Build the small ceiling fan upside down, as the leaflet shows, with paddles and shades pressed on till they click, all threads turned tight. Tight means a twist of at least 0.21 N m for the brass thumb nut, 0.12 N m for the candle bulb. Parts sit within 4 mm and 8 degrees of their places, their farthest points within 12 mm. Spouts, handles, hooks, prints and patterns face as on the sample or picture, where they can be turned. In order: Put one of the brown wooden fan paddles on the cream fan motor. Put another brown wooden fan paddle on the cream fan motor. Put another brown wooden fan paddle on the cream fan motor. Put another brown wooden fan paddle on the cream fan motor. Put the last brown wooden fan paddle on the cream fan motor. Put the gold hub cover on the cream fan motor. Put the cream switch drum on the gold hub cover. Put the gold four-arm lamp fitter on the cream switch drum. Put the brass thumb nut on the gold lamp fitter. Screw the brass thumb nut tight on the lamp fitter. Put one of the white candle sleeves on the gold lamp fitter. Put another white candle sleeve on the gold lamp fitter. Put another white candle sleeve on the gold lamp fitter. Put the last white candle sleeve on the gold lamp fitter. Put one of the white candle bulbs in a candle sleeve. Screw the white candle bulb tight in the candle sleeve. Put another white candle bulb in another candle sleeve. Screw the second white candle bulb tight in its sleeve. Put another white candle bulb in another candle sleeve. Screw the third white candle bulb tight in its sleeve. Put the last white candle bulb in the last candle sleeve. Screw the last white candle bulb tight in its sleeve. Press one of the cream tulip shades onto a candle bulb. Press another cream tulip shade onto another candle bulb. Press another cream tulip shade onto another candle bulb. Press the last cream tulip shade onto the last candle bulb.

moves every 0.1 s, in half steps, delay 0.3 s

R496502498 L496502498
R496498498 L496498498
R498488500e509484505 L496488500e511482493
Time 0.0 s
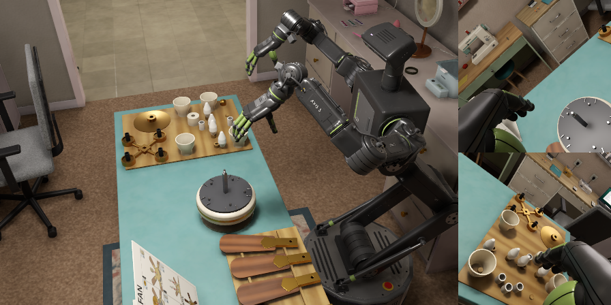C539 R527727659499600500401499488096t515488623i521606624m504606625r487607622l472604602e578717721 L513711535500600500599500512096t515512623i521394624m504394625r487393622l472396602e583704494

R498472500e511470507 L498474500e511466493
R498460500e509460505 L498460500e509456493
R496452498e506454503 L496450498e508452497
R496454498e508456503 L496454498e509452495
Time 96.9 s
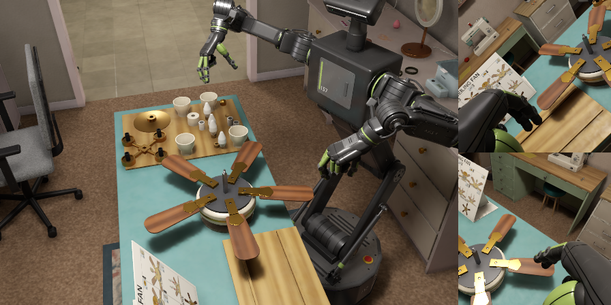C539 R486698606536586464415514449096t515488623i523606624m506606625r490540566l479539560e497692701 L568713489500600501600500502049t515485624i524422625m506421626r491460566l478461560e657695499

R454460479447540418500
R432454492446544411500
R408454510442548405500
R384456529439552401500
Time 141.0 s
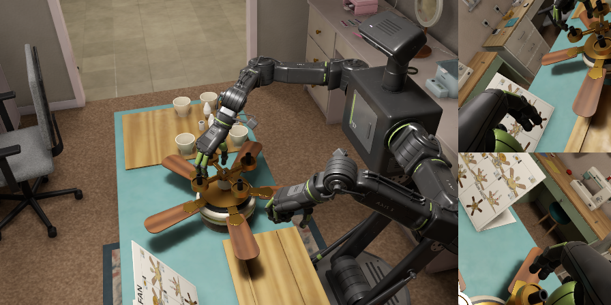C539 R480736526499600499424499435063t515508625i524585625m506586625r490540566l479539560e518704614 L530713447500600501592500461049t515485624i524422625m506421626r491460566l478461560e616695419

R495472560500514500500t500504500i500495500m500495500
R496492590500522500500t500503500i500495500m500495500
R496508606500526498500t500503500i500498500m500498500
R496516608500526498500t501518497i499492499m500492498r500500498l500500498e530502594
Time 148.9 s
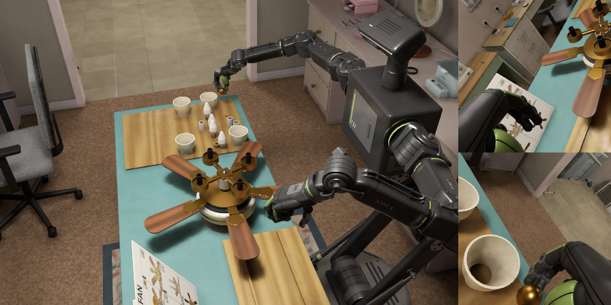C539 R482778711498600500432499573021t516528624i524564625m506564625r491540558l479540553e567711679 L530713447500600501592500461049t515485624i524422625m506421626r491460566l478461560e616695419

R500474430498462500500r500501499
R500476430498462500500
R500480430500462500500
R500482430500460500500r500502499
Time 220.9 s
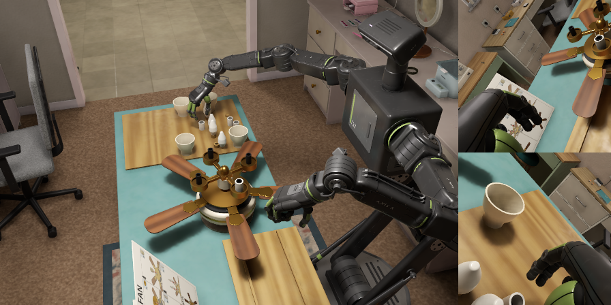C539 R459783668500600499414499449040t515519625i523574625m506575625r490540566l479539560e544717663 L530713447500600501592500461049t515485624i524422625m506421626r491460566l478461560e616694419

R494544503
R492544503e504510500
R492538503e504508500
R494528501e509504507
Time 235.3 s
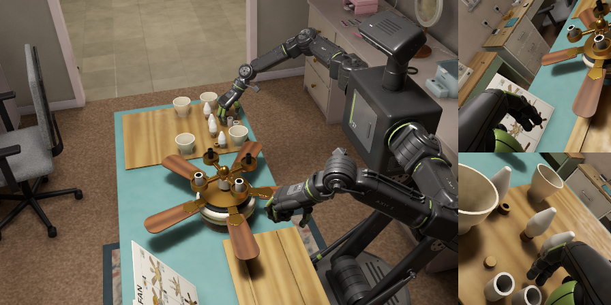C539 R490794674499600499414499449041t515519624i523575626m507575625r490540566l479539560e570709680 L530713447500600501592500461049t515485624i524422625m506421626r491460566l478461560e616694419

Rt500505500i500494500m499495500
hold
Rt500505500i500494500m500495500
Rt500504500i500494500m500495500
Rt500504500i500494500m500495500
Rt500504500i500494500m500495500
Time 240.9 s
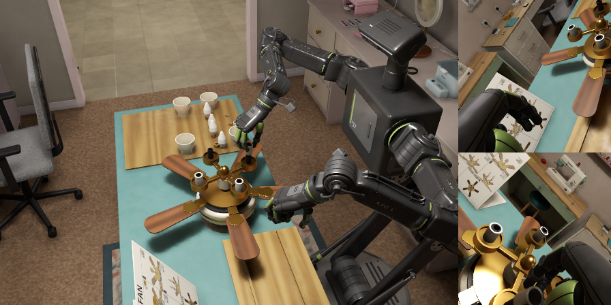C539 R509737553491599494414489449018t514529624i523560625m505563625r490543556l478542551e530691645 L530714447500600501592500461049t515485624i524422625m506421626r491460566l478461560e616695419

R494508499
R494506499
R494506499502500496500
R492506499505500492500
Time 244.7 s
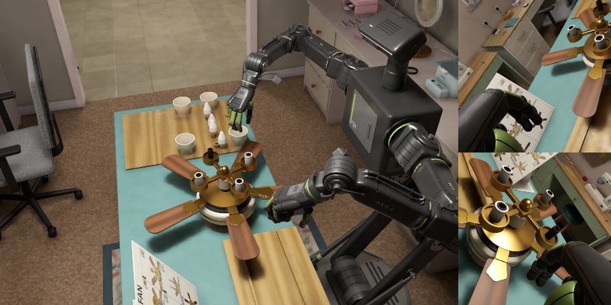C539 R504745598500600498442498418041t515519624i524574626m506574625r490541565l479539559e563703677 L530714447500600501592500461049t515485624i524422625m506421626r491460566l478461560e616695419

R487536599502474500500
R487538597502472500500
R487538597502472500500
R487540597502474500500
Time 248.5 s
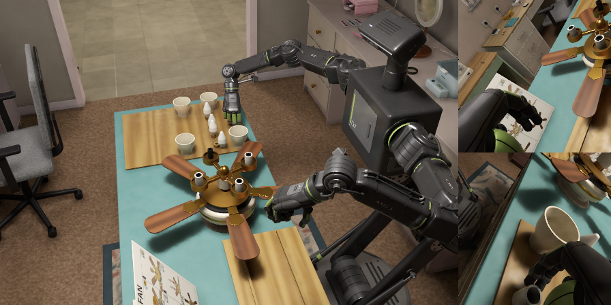C539 R497794667499600500502500400022t515527625i524564626m506564625r490540566l478540559e553716670 L530713447500600501592500461049t515485624i524422625m506421626r491460566l478461560e616695419

R496504502t501519495i499493497m500495497r500500497l500500497
Rt502522493i498490496m499492496l501500497
R496490500t502520494r500500497
R496466498i498489497m499490497r500500497l501501498
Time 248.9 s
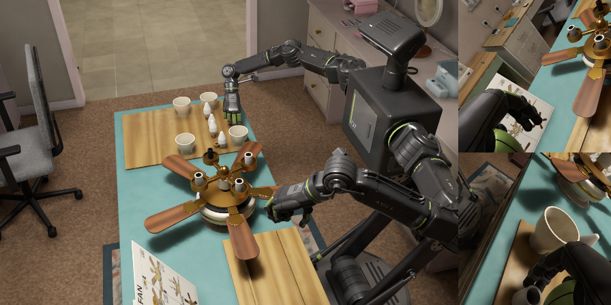C539 R497794667499600500502500400019t515528624i524562626m506563625r490540565l478540558e553716670 L530713447500600501592500461049t515485624i524422625m506421626r491460566l478461560e616695419

R494442485r500500497l500500498
R490426465r500500497l500500498
R484422442t502520494i498489496r500500497l500500498e538462524
R482428428
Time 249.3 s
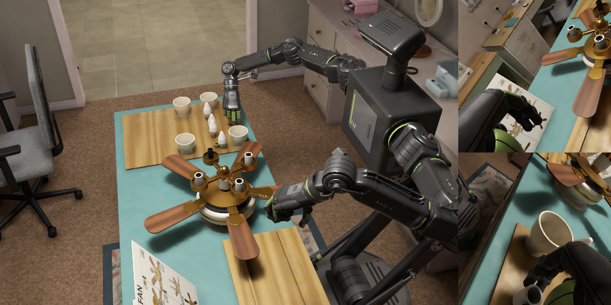C539 R497789666499600500502500400018t515529624i524562626m505562625r490540561l479540555e555714671 L530713447500600501592500461049t515485624i524422625m506421626r491460566l478461560e616695419

R479436419r500501498l500501498
R479440417
R480442413
R478444411r499501499l500501499
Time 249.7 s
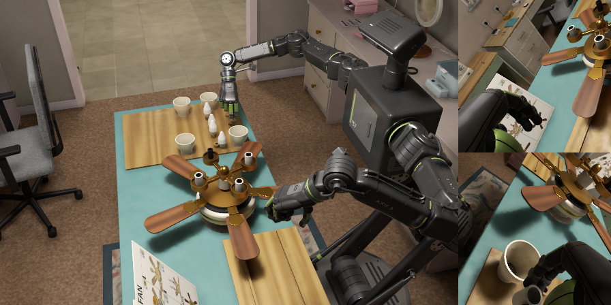C539 R494772653499600500502500400018t515529624i524561626m505562625r490540558l479540553e558708674 L530713447500600501592500461049t515485624i524422625m506421626r491460566l478461560e616695419

R478448411e493482493
R478450411e487478490
R478452409r500501499e483480488
R478452407e478484483
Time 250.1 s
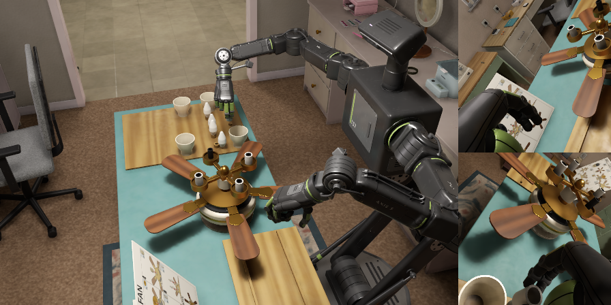C539 R490758632499600500502500400018t515529624i524561626m505562625r490541557l478542551e554704672 L530713447500600501592500461049t515485624i524422625m506421626r491460566l478461560e616695419

R478452409e474478479
R478454409
R478456409
R476456407
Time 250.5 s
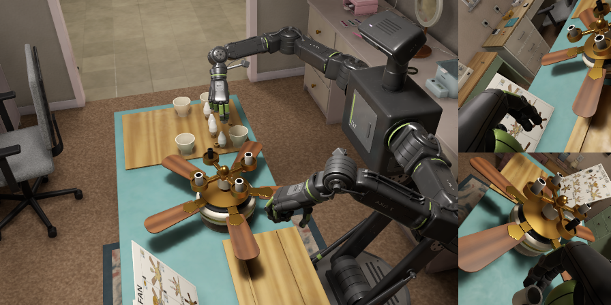C539 R486747612499600500502500400018t515529624i524561626m505562625r490542556l478542551e546699666 L530713447500600501592500461049t515485624i524422625m506421626r491460566l478461560e616695419

R475458405
R477460405e469468456
R477464403e471468452
R477470403e470472446
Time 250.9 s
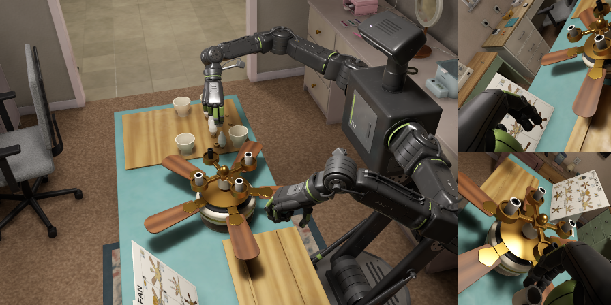C539 R482738594500600500502500400018t515529624i524561626m505562625r490542556l478542551e539696658 L530713447500600501592500461049t515485624i524422625m506421626r491460566l478461560e616695419

R476488407e472484447
R476508411e476490449
R481528435
R489538471
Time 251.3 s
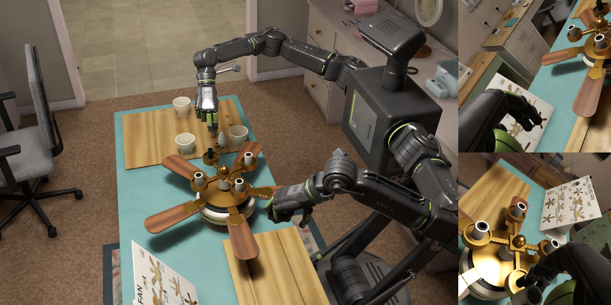C539 R478730573500600500502500400018t515529624i524561626m505562625r490542556l478542551e530691644 L530714447500600501592500461049t515485624i524422625m506421626r491460566l478461560e616695419

R494532495
R496516504
hold
hold
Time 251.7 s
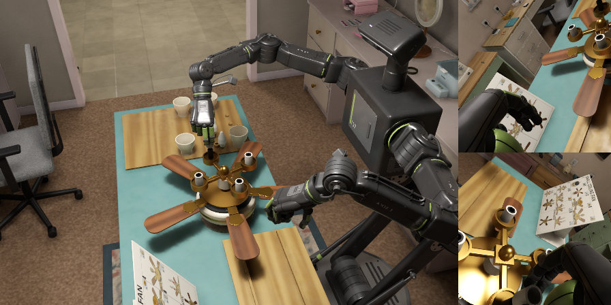C539 R475736561500600500502500400018t515529624i524561626m505562625r490542556l478542551e524692634 L530714447500600501592500461049t515485624i524422625m506421626r491460566l478461560e616695419

hold
hold
R495508509488502499500
R494512515476500497500
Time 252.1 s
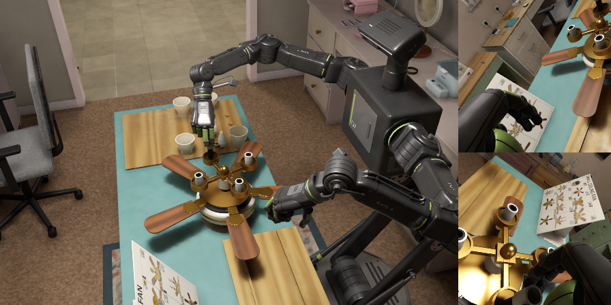C539 R475736561499600500502500400018t515529624i524561626m505562625r490542556l478542551e524693634 L530714447500600501592500461049t515485624i524422625m506421626r491460566l478461560e616695419

R494514515472500499500
R495510511476500499500
R495510506486500500500
R496510502
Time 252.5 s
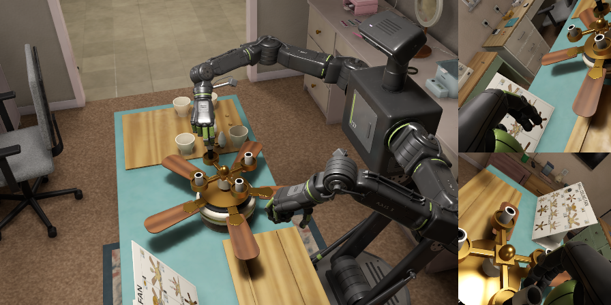C539 R475737563500599486502486401018t515529624i524561626m505562625r490542556l478542551e526698640 L530714447500600501592500461049t515485624i524422625m506421626r491460566l478461560e616695419

R496508498
R496506498
R496506496504500498500
R497506494508500499500
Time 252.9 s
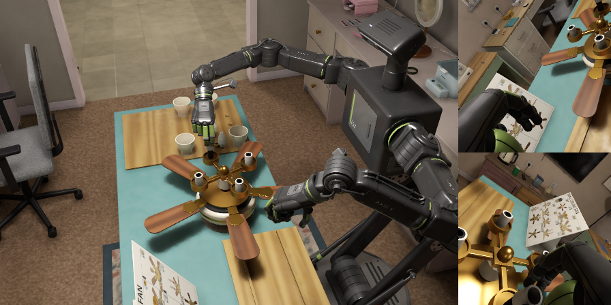C539 R475739563500598480502480402018t515529624i524561626m505562625r490542556l478542551e527700642 L530714447500600501592500461049t515485624i524422625m506421626r491460566l478461560e616695419

R495508493512500499500
R495508493516500500500
R495508493518500500500e501466492
R494506495518500500500e503468494
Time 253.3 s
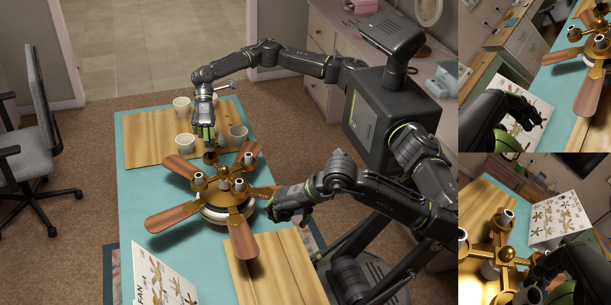C539 R476739562500599485502485401018t515529624i524561626m505562625r490542556l478542551e526699640 L530714447500600501592500461049t515485624i524422625m506421626r491460566l478461560e616695419

R496504498512500501500
hold
hold
hold
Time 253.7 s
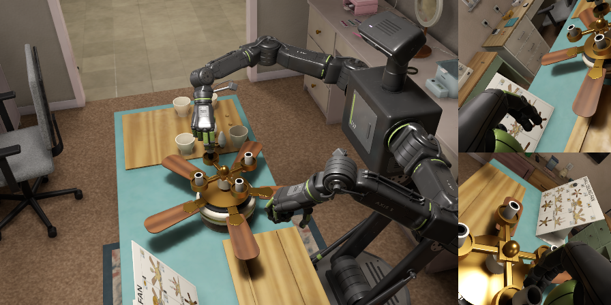C539 R476740561500600497502497400018t515529624i524561626m505562625r490542556l478542551e525695636 L530713447500600501592500461049t515485624i524422625m506421626r491460566l478461560e616695419

hold
R494518501
R496532502
R496534502
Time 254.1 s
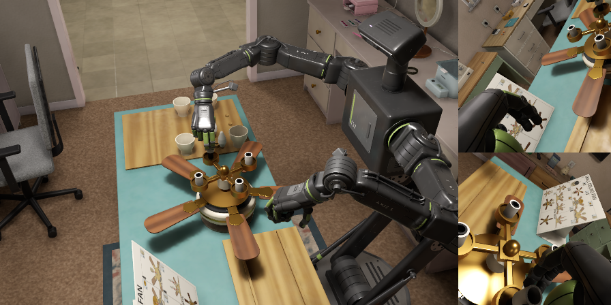C539 R476740562500600497502497400018t515529624i524561626m505562625r490542556l478542551e525695636 L530714447500600501592500461049t515485624i524422625m506421626r491460566l478461560e616695419

R496526502
R494520501m501491495r500501500
R496516502
hold
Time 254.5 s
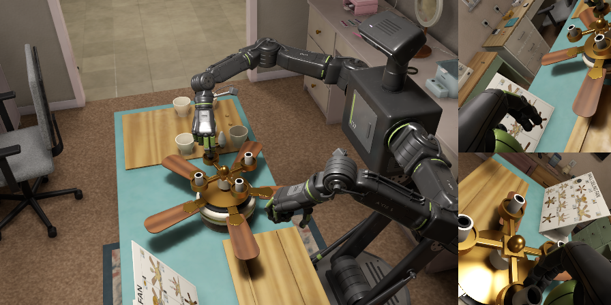C539 R476746562499600497502497400018t515529624i524561626m505562625r490542556l478542551e524698636 L530714447500600501592500461049t515485624i524422625m506421626r491460566l478461560e616695419

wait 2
Rt501510497i499494498m500495498
R494502501t500499500i500499500m500499500
Rt500498500i500502500m500502500
R496496502t500496500i500504500m500504500
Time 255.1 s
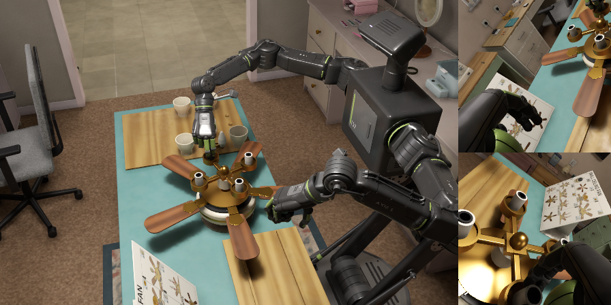C539 R476747561499600497502497400018t515529624i524561626m507562625r490543556l478542551e524699636 L530714447500600501592500461049t515485624i524422625m506421626r491460566l478461560e616695419

R495480506t500491500i500512500m500511500r500499502l500499501
R494462513500504500500t500488500i500516499m500515500r500498504l500500503
R493460543500514498500t500491500i500512500m499511500r500499503l500499504e527470547
R491466576500522498500t500496500i500505500m499505500r500499506e542470571
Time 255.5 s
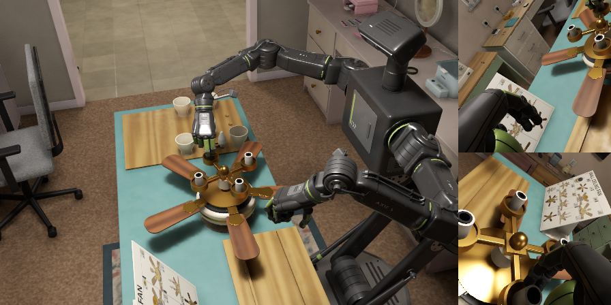C539 R475747562500600497502497400023t515526624i524564626m507565625r490543556l478542551e524698636 L530714447500600501592500461049t515485624i524422625m506421626r491460566l478461560e616695419

R491484596500528500500l501498505
R492500604500530500500r500499505l501498503
R492514606500530498500r500500502l501499503
R490518604502530498500r500500502
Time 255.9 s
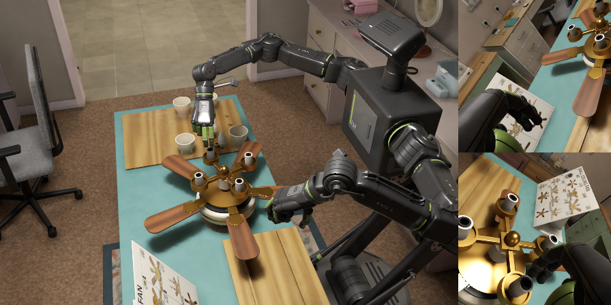C539 R475738573500600497490497401049t515515624i524579626m506579625r490541562l478540555e531694647 L530714447500600501592500461049t515485624i524422625m506421626r491460566l478461560e616695419

R491522602502530498500e559504565
R491524600500530500500l500500501e562502561
R491526600500528500500
R491528600502528500500
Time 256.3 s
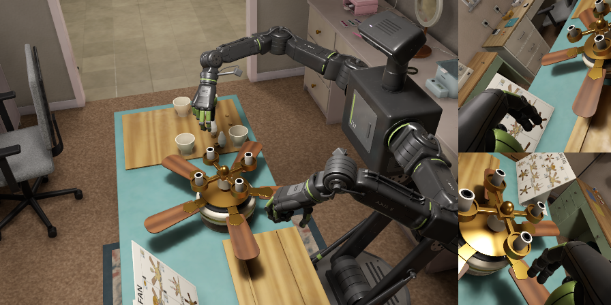C539 R474740593499600498470498405049t515515624i524579626m506579625r490540565l479539559e538696657 L530713447500600501592500461049t515485624i524422625m506421626r491460566l478461560e616695419

R491530602502530498500
R491530600500530498500
R491532598500528500500
R491534598502528500500
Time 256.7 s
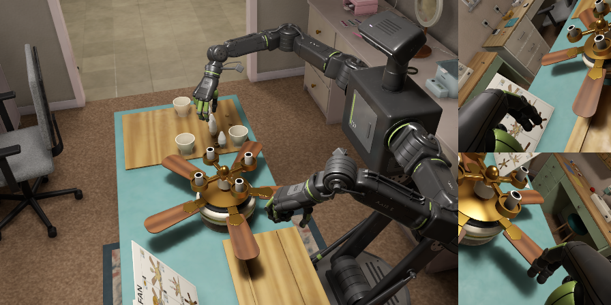C539 R473745615499600498450498414049t515515624i524579626m506579625r490540566l479539560e548698667 L530713447500600501592500461049t515485624i524422625m506421626r491460566l478461560e616695419

R493538596502528498500
R491542596500528498500
R492548592500526500500
R492554588502526500500e532508516
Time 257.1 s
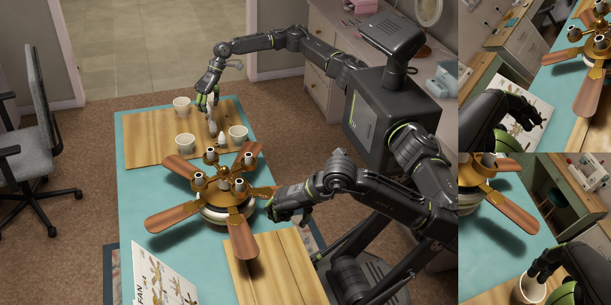C539 R472751637499600498432498427049t515515624i524579626m506579625r490540566l479539560e556701673 L530713447500600501592500461049t515485624i524422625m506421626r491460566l478461560e616695419

R494564574502522500500e523508511
R494572556502516500500e515510508
R495562530500510500500
R495544511500504500500
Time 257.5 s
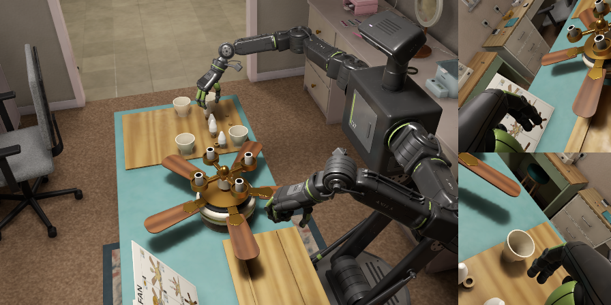C539 R471761657500600498418499442049t515515624i524579626m506579625r490540566l479539560e560704675 L530713447500600501592500461049t515485624i524422625m506421626r491460566l478461560e616695419

R496524502
R498510500
hold
hold
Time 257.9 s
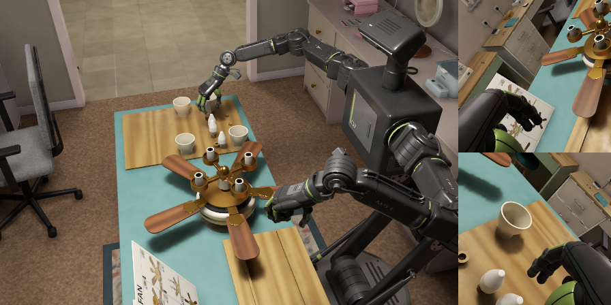C539 R471773665500600498414499449049t515515624i524579626m506579625r490540566l479539560e559706675 L530713447500600501592500461049t515485624i524422625m506421626r491460566l478461560e616695419

R496524498
R496546498502500498500
R496558500
R496560500
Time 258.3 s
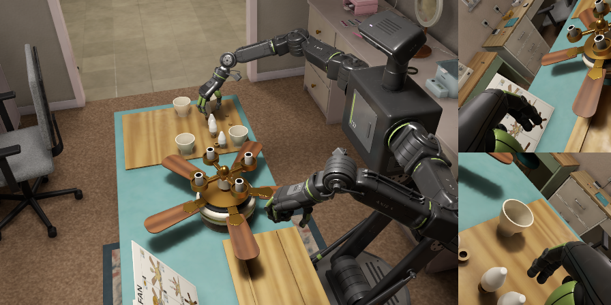C539 R471774665499600499414499449049t515515624i524579626m506579625r490540566l479539560e559707675 L530713447500600501592500461049t515485624i524422625m506421626r491460566l478461560e616695419

R498550500
R498534500
R496518500
hold
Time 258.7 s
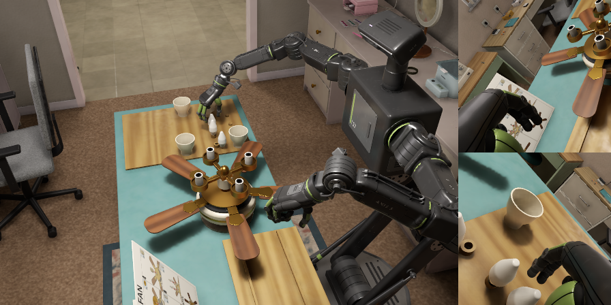C539 R471786664500600499414500449049t515515624i524579626m506579625r490540566l479539560e555711672 L530713447500600501592500461049t515485624i524422625m506421626r491460566l478461560e616695419

hold
hold
Rt500505500i500494500m500495500
hold
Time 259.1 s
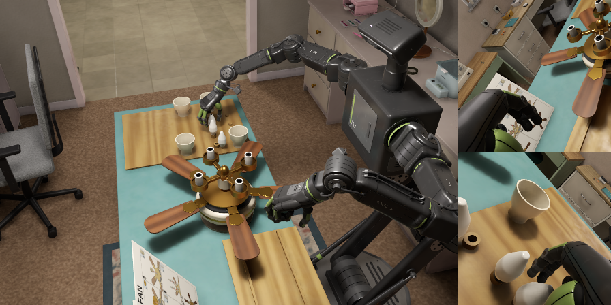C539 R471789664500600499414500449049t515515624i524579626m506579625r490540566l479539560e555712672 L530713447500600501592500461049t515485624i524422625m506421626r491460566l478461560e616695419

Rt500505500i500494500m500495500
Rt500505500i500494500m500495500
Rt500504500i500494500m500495500
Rt500504500i500494500m500495500
Rt500505500i500494500m500495500
